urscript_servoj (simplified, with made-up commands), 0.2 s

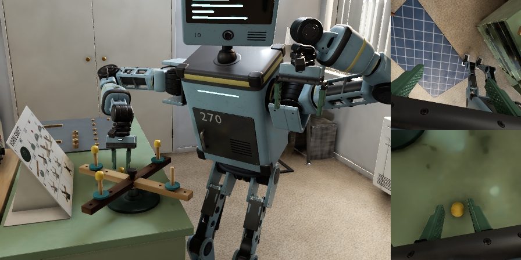R joints 113 85 -113 140 -116 62 28, 339 -318 31, 23 14 -96, 54 -84 1, 42. L joints 165 71 -101 119 -55 114 -126, 320 351 368, 0 -1 -100, 0 -100 1, 110. Torso joints 443. Base. Camera 1351 673 643, -80 -51 -31, -54 84 1
right: servoj([1.9651, 1.4858, -1.9753, 2.4519, -2.0261, 1.0755, 0.4911])
right: rq_move(158)
left: servoj([2.8797, 1.2423, -1.7677, 2.0741, -0.9554, 1.9953, -2.2017])
left: rq_move(0)
set_torso([0.443])
set_base([0.000, 0.000, 0.0000])

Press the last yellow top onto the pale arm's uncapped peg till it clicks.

right: servoj([2.0166, 1.4661, -1.9150, 2.4542, -1.8972, 1.1920, 0.4704])
set_base([0.000, 0.000, 0.0001])
